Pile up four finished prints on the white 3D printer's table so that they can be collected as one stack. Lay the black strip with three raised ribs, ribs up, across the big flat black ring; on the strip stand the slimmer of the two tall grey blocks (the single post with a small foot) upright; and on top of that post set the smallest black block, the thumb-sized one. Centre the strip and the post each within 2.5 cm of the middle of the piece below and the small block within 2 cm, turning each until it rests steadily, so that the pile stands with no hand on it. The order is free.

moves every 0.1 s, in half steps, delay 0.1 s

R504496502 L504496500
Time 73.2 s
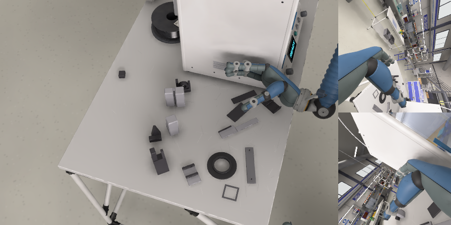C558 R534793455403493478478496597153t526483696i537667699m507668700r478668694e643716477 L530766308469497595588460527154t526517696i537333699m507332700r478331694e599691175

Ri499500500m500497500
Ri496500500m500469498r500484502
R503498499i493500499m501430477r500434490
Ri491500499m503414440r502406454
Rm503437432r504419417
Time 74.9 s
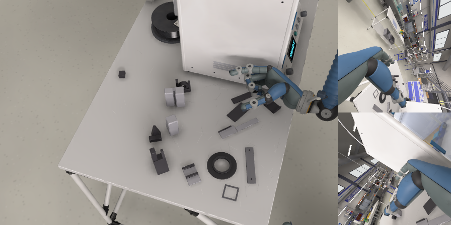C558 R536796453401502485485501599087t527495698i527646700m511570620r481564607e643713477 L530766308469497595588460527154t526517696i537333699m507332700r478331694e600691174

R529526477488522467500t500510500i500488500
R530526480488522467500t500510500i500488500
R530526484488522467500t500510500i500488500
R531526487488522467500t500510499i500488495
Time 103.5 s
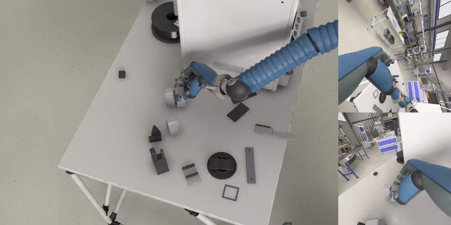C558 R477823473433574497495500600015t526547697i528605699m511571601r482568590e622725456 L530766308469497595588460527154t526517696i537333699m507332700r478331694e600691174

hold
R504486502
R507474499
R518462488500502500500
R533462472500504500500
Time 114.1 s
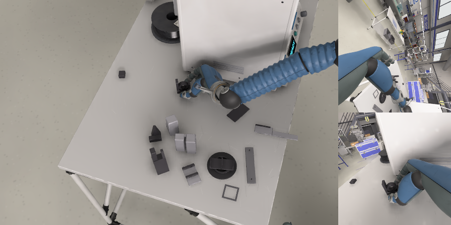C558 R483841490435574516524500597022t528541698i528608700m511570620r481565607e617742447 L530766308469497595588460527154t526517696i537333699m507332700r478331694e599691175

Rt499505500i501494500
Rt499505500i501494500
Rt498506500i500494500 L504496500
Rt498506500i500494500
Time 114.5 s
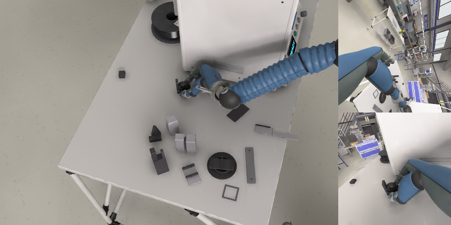C558 R483841490435574517525500597013t528546699i529601700m511570620r481565607e617742446 L530766308469497595588460527154t526517696i537333699m507332700r478331694e599691175

Rt498506499i500494500
Rt498503499i500497500
Rt499507498i501495498m500500499r500500498
Rt500512497i502490497m500499495r500500495
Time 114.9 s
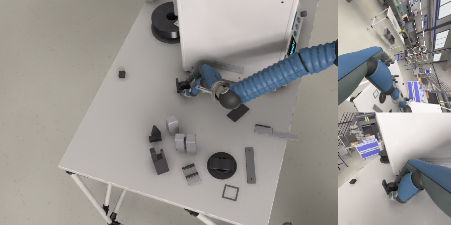C558 R483841490435574517525500597008t528549698i529597700m511570620r481565606e617742446 L530766308469497595588460527154t526517696i537333699m507332700r478331694e599691174

Rt500516495i502486495
Rm500499495r500500495
Rt500515496i502486496m500500495r500500495
Rt499511498i501491498m500500495
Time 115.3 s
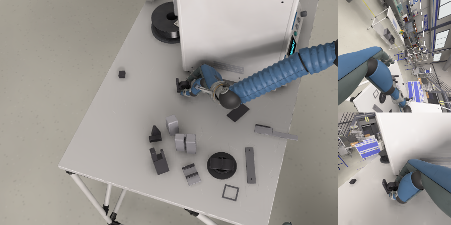C558 R484841490435574517525500597006t528550698i529595700m511569613r481565600e617742446 L530766308469497595588460527154t526517696i537333699m507332700r478331694e599691174

Rt499512497i501489497m500500495r500501496
Rt499513496i502487496m500500495r500501496
Rt500515496i503485495m500500495r500501496
Rt500513496i502487496m500500495r500501496
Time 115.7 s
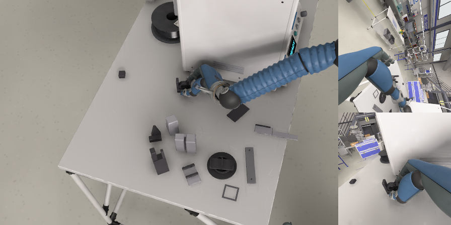C558 R484841490435574517525500597006t528550698i529595700m511569607r481566595e617742446 L530766308469497595588460527154t526517696i537333699m507332700r478331694e599691174

Rt500512497i502489497m500501496r500501496
Rt499510497i501491497m500501497r500502497
Rt499507499i501495499m500502497r500502498
Ri501493498m500502498r500502499
Ri501494498
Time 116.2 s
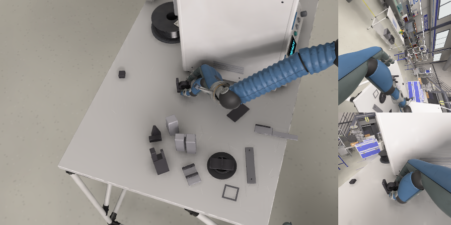C558 R484841490435574517525500597007t528550698i529596700m511571602r481568590e617742446 L530766308469497595588460527154t526517696i537333699m507332700r478331694e599691174

Rt499508498i501492498
Rt499510497i501490497
Rt500511497i502489497
R506490500t500513496i502486496
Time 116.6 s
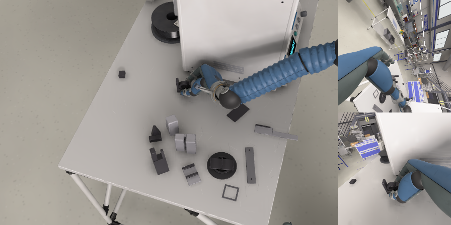C558 R484841490435574517525500597007t528551698i529596700m511572601r481569590e617742446 L530766308469497595588460527154t526517696i537333699m507332700r478331694e599691174

R506476500t500514496i502485495
R506452500500498500500t500512497i502487496
R505424498500496500500t500510497i502489497
R516414481500492500500t500512497i502488497
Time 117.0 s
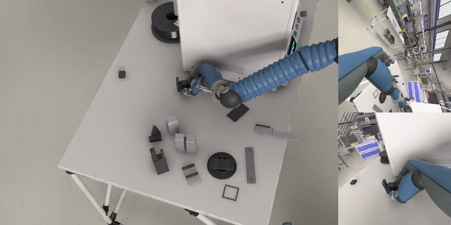C558 R484838490435574517524500597007t528551698i529596700m511572601r481569590e618739448 L530766308469497595588460527154t526517696i537333698m507332700r478331694e599691174

R533418446500488500500t501514496i502487496
R549432416499486497500t501515496i502486495e527436539
R556444400499486497500e523444529
R557450396499486497500i502486496
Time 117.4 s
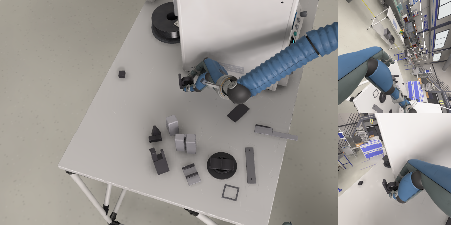C558 R488823481433573513518499598007t528551698i530596700m511572601r481569590e623724456 L530766308470496595588460527154t526517696i537333699m507332700r478331694e600691174

R558454394498486499500
R556456393496486498500
R553460390497484497500
R547464385497484497500
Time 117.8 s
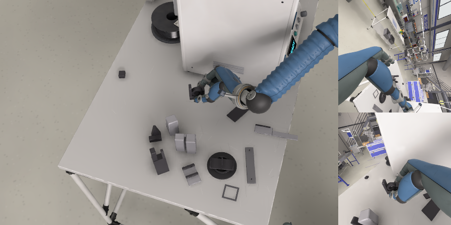C558 R500814459432573507509499600007t528551698i529596700m511572601r481569590e628711461 L530766308470497595588460527154t526517696i537333699m507332700r478331694e600691174

R542470381499484497500
R536480379499486497500e481490473
R529488376498486499500
R523494373498486499500
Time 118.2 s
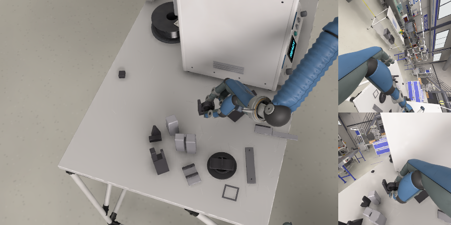C558 R507809437432574501500498600007t528551698i529596700m511572601r481569590e626706458 L530766307469497595588460527154t526517696i537333699m507332700r478331694e600691174

R522498373498486499500
R519500369499484497500
R514504370499484497500e461514443
R504512372498484499500
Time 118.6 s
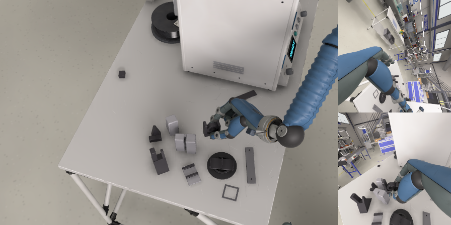C558 R510809416433574496492499600007t528551698i529596700m511572601r481569590e622705451 L530766308469497595588460527154t526517696i537333699m507332700r478331694e599691175

R494524377498486499500t501512497i501488497
R484536381497486501500t502514496i502487496
R473544385498484499500t501512497i501488496
R471552391500484500500t501514497i502487496
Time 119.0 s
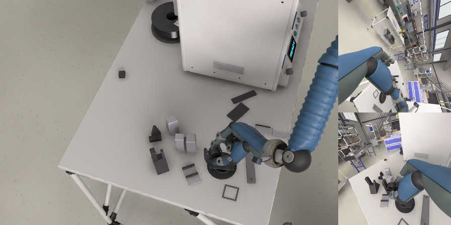C558 R509813393434574490484499599007t528551698i529596700m511572601r481569590e614709439 L530766307469497595587460527154t526517696i537333699m507332700r478331694e599691175

R467556396499484502500t501515496i502486496
R473566411499486502500e470570431
R481572436497488501500
R490568466497490501500
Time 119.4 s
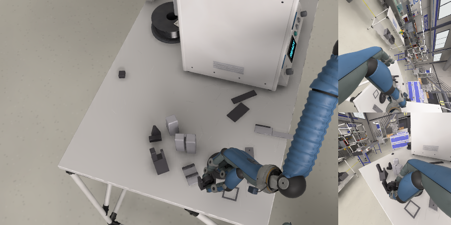C558 R502826371436575484474499597007t529551698i529596700m511572601r481569590e607721423 L530766307469497595587460527154t526517696i537333699m507332700r478331694e599691175

R496554488498492504500
R502534501499494502500
R505514504499496502500
hold
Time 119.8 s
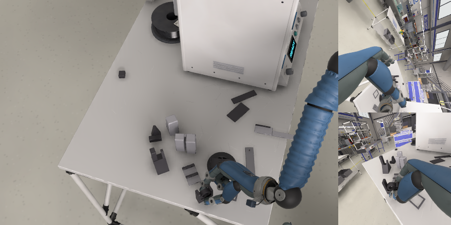C558 R500836368436574481470499595007t529551698i529596700m511572601r481569590e606727421 L530766308469497595588460527154t526517696i537333699m507332700r478331694e599691175

R504496502t501512497i502488496
Rt500507498i501492498
Rt500506498i501494498
hold
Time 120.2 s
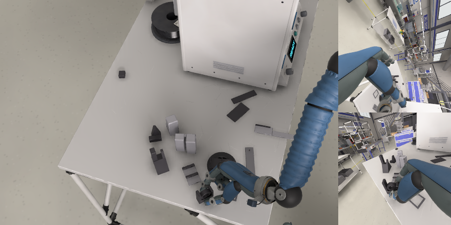C558 R501836368436574480470499595008t529550698i529596700m511572601r481569590e606727421 L530766307469497595588460527154t526517696i537333699m507332700r478331694e599691175

hold
R504504502
R504512502
R504518502
R504518502
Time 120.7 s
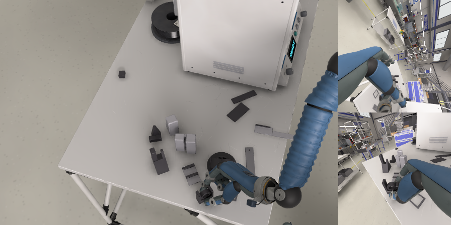C558 R501838368436574480470499595008t529550698i529596700m511572601r481569590e606728421 L530766307469497595588460527154t526517696i537333699m507332700r478331694e599691175

R504514502
R504512502
hold
hold
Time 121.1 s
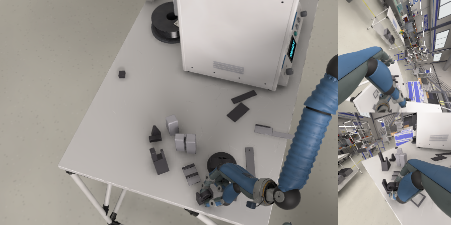C558 R500841368436574480470499595008t529550698i529596700m511572601r481569590e606730420 L530766307469497595588460527154t526517696i537333699m507332700r478331694e599691175

R504498502
R504498502
hold
Rt500505499i501495499
R504496502t500502500i500498500
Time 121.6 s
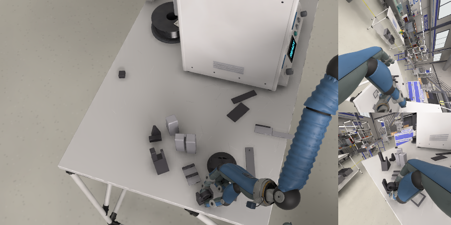C558 R501841368436574480470499595008t529550698i529596700m511572601r481569590e606730420 L530766307469497595588460527154t526517696i537333699m507332700r478331694e599691175

Rt500499500i500501500
Rt500498500i500502500
Rt500497500i500503500
Rt500496500i499504500
Rt498489500i498511500m500498508r500497507
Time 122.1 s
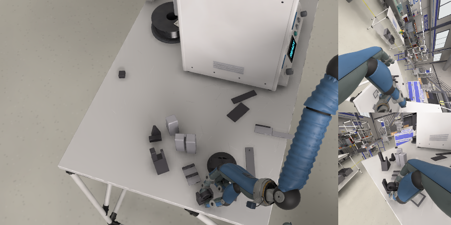C558 R501841368436574480470499595012t529548698i529599700m511572601r481569590e606730420 L530766307469497595588460527154t526517696i537333699m507332700r478331694e599691175

Rt497488500m500499506r500498508
Rt497489500m499498512r500498508
Rt497493500m499500507r500499509
Rm500501507r500498508
